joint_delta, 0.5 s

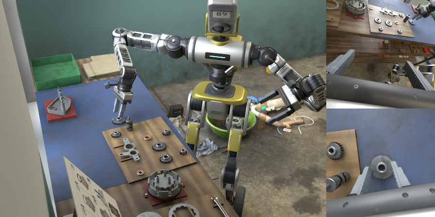R joints 55 97 -69 128 -114 73 79, 339 -429 904, 24 -21 -95, -66 -75 0, 45. L joints 23 54 10 112 -72 93 -26, 397 256 1070, 24 -78 -57, -91 -39 16, 110. Torso joints 399. Base. Camera 1705 242 1864, -81 -26 -53, -30 95 -2

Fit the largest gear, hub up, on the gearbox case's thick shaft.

R472484474486458464521500 B500500500
